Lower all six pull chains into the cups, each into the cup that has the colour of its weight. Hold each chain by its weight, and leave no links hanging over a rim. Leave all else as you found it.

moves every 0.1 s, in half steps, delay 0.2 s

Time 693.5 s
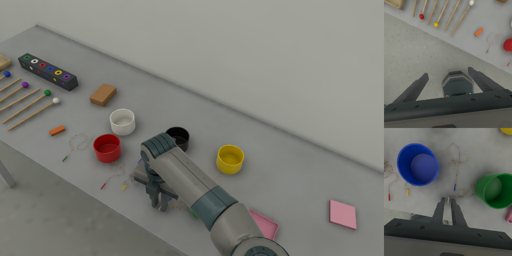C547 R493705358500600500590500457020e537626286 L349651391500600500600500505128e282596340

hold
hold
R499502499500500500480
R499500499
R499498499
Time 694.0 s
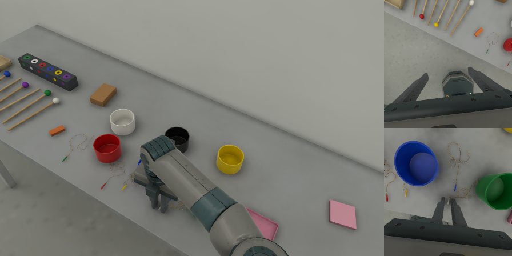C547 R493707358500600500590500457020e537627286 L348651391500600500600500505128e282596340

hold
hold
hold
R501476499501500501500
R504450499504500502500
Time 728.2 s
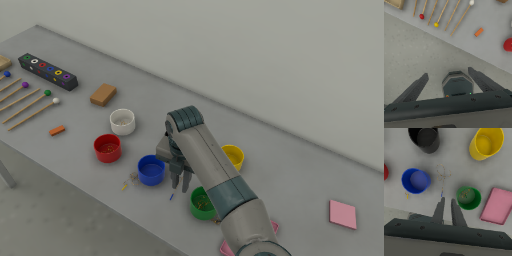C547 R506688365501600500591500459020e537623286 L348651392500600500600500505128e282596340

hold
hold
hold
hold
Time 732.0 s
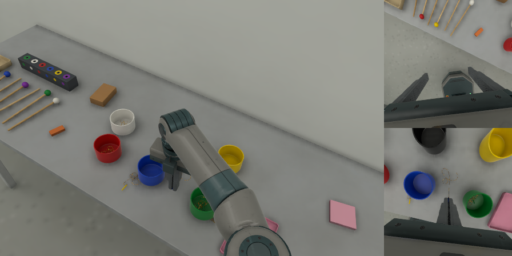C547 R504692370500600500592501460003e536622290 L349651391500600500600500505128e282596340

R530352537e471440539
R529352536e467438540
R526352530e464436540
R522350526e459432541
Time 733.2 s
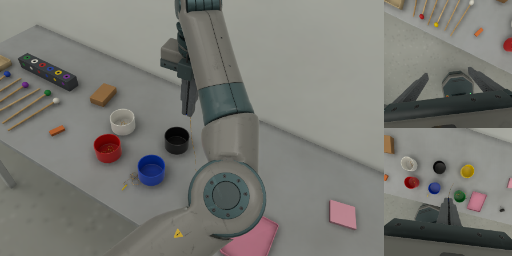C547 R509626382500600500592500460003e520592304 L349651391500600500600500505128e282596340

R414460502
R414476502
R416486502
R426494501
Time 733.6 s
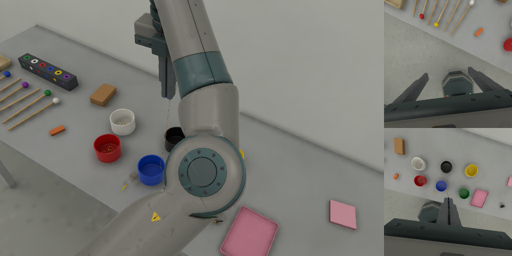C547 R496615382500600500592500460003e513583306 L348651391500600500600500505128e282596340

R448496500
hold
hold
hold
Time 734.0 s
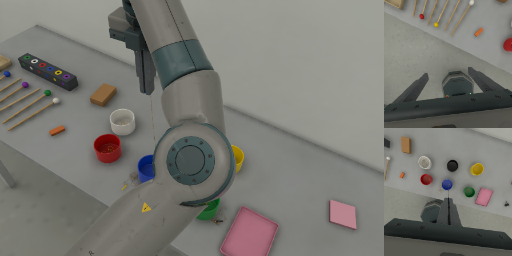C547 R485614383500600500592500460003e509581309 L348651391500600500600500505128e282596340

hold
hold
hold
R496498496
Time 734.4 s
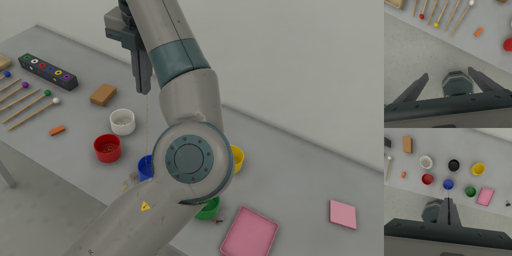C547 R484614383500600500592500460003e509581309 L349651391500600500600500505128e282596340

hold
hold
R497496497
hold
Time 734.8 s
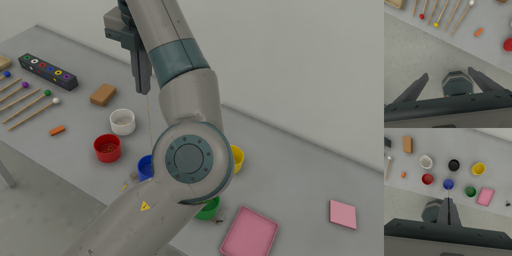C547 R483614383500600500592500460003e509581309 L349651391500600500600500505128e282596340

hold
hold
hold
hold
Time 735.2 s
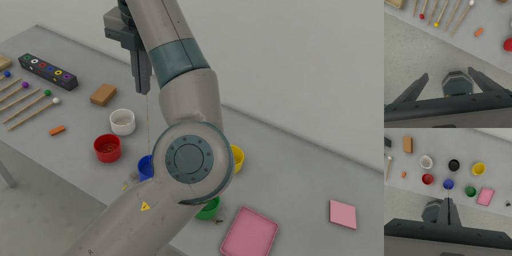C547 R483614383500600500592500460003e509581309 L349651391500600500600500505128e282596340

hold
hold
hold
hold
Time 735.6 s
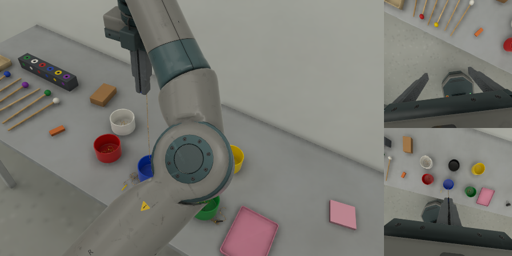C547 R483614383500600500592500460003e509581309 L349651391500600500600500505128e282596340

hold
R497526497e507508499
R497556497
R499598499
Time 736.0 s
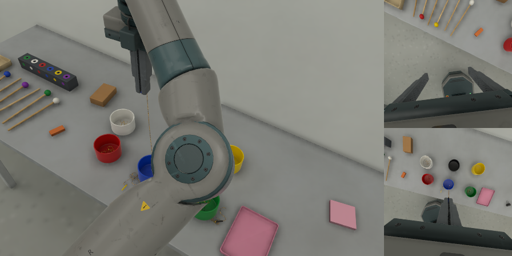C547 R483614383500600500592500460003e509581309 L349651391500600500600500505128e282596340

R500624497
R499644499e541564497
R499650499e538564497
R497652497e534564498
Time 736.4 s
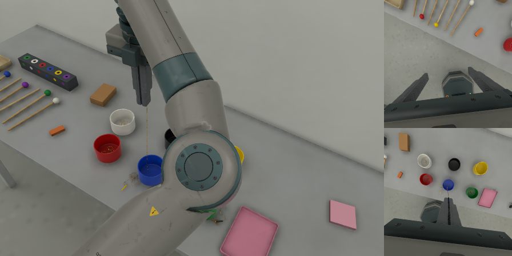C547 R483626383500600500592500460003e513586308 L348651391500600500600500505128e282596340

R497652497e531566501
R499654499e528566503
R500654500e524564505
R501654504e517562512
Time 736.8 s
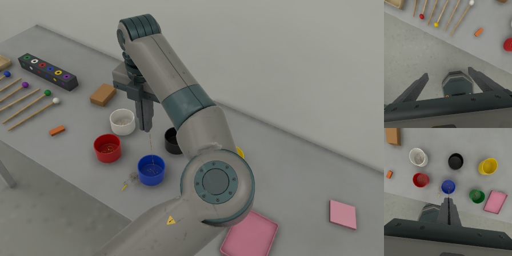C547 R483649383500600500592500460003e519596307 L349651391500600500600500505128e282596340

R503654509e511560517
R503652511e505560523
R504652510e502556523
R504640507
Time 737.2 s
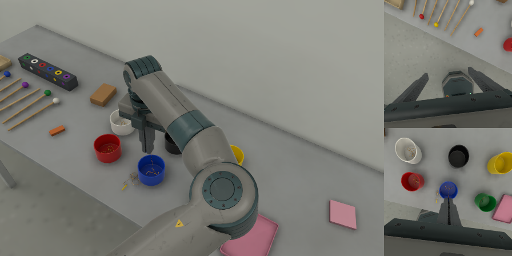C547 R484673384500600500592500460003e523605308 L349651391500600500600500505128e282596340

R501622504
R500592500
R499566499
R497536497
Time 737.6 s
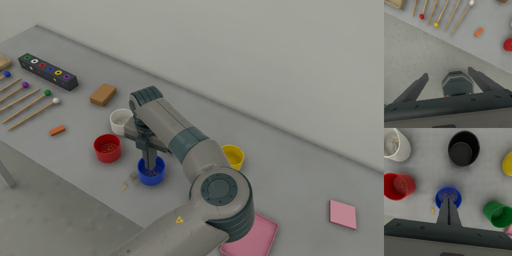C547 R485696386500600499592500460003e523614311 L349651391500600500600500505128e282596340

hold
hold
hold
R499498499
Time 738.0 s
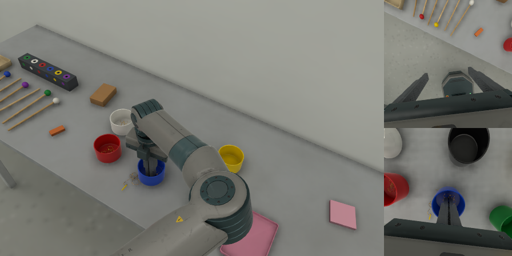C547 R485704386500600500592500460003e523617312 L349651391500600500600500505128e282596340

hold
hold
hold
hold
R500496500
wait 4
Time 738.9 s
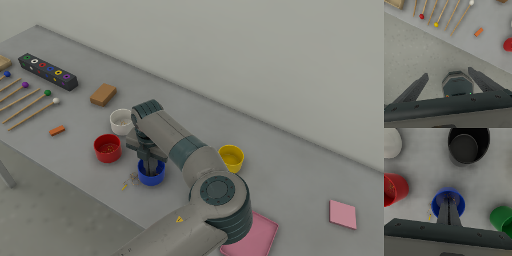C547 R485705386500600500592500460003e523617312 L349651391500600500600500505128e282596340

R497498497500500500517
hold
hold
hold
hold
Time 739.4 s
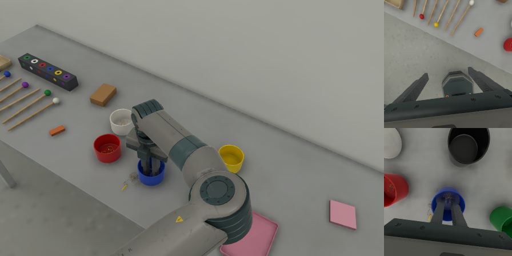C547 R485705386500600500592500460020e523617312 L349651391500600500600500505128e282596340

hold
hold
R499474499501502499500
R497450497501504499500
R492418494500508500500e496468496
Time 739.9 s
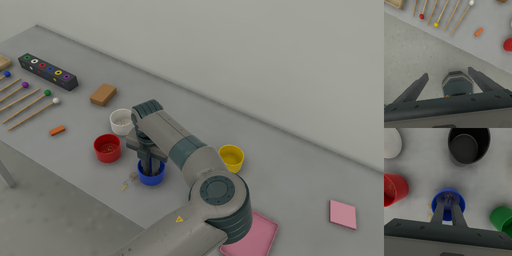C547 R485705386500600500592500460020e523617312 L349651391500600500600500505128e282596340

R479400484500510500500e493458496
R450406468500514500500e492454494
R419428450500514500500
R401466440499514499500
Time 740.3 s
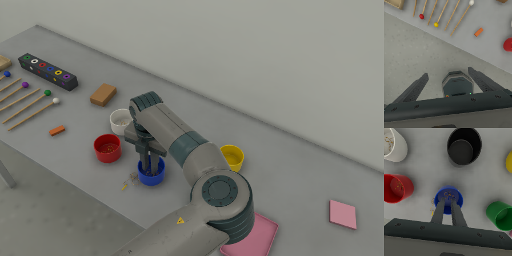C547 R484695386500600500590500457020e523614311 L349651391500600500600500505128e282596340

R400496438500512500500
R418518449499510501500
R441526462499508501500
R465520478
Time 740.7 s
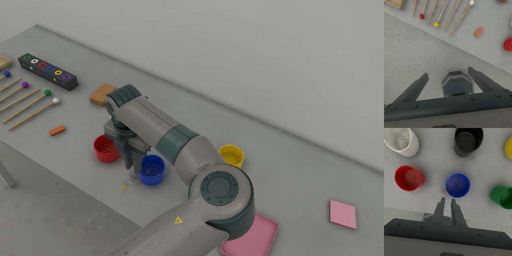C547 R471687378501600501587500451020e522609310 L348651391500600500600500505128e282596340

R482512487
hold
hold
hold
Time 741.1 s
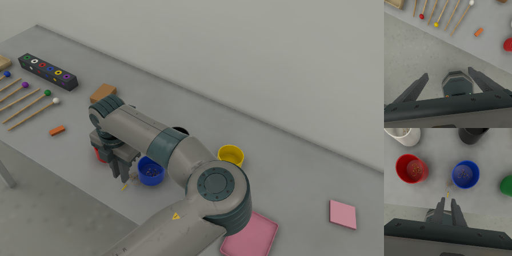C547 R464691373500600500585500448020e521609312 L349651391500600500600500505128e282596340

hold
R499524499
R499550501e495518515
R500574500e492526521
R499582499e492528521
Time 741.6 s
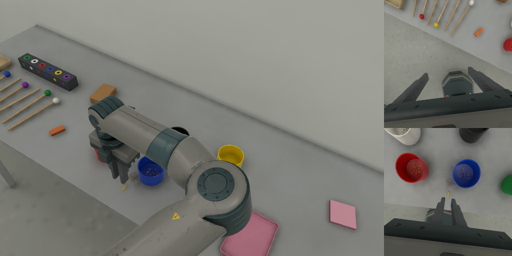C547 R464692373500600500585500448020e521609312 L349651391500600500600500505128e282596340

R499568499e497532517
R497550497e498530513
hold
hold
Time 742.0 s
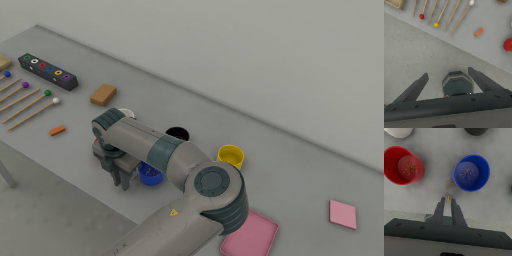C547 R464704374500600500585500448020e521613315 L349651391500600500600500505128e282596340

R499502499
hold
hold
R499498499500502500480
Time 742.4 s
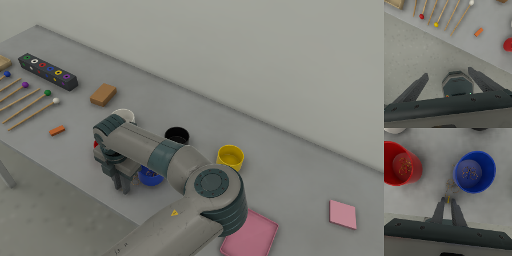C547 R464707373500600500585500448020e521616315 L349651391500600500600500505128e282596340

hold
hold
hold
hold
hold
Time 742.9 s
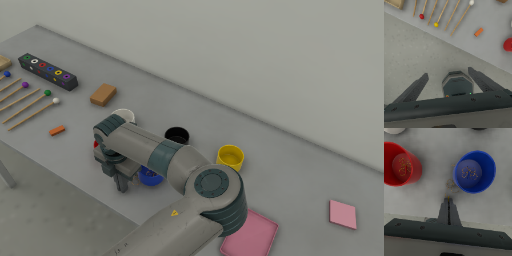C547 R464707374500600500585500447003e521616315 L349651391500600500600500505128e282596340

R501474499503500500500
R503448500504500502500
R507408504507502504500
R511378506511504506500
R515358507514506509500e521466452
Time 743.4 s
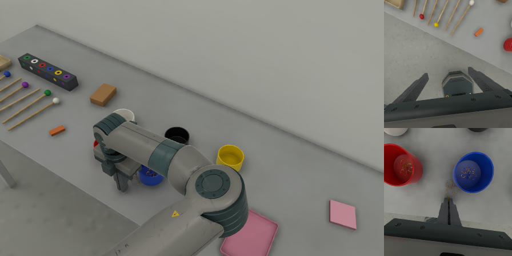C547 R464706374500600500585500447003e522615314 L349651391500600500600500505128e282596340

R518350510517506509500e522464448
R520346512518508510500e521466447
R520344512521508510500e518468449
R518344510522510512500
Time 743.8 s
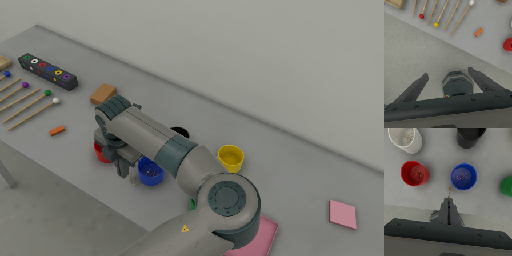C547 R466686375495600508583508445003e526611306 L349651391500600500600500505128e282596340

R515344510522512512500
R511344506522512512500
R507348504521512510500e502468473
R501366501520514509500e499466476
